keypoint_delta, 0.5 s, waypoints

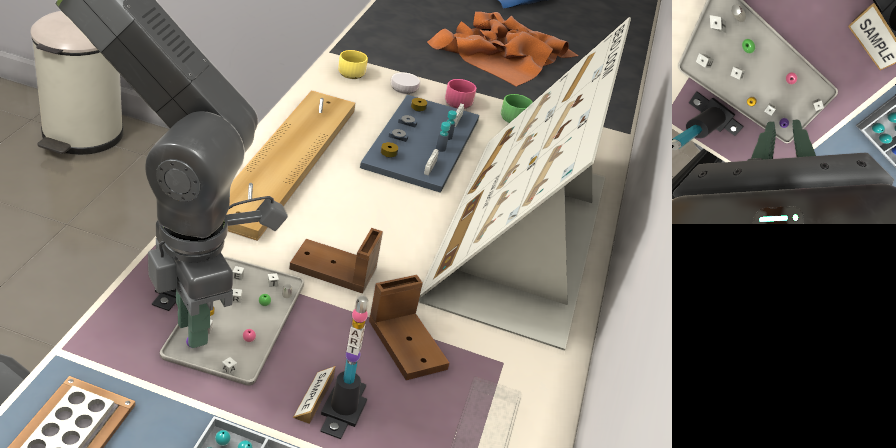R -85 716 722, 0 100 0, 46 0 -89, 24. Camera 1571, 7 61 79, 99 -11 0

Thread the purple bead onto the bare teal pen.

R501516500499500499499500499
